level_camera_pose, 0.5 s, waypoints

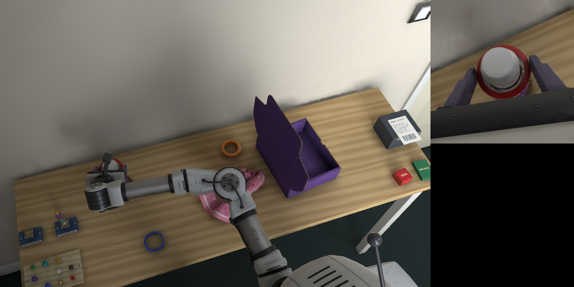R -319 1213 685, -7 65 75, 100 1 9, 80. Base. Camera 1359, 1 84 55, 100 -2 0
R420803421493565575600501509080 B500500500

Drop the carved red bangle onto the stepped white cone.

R420807422492566575600501509067
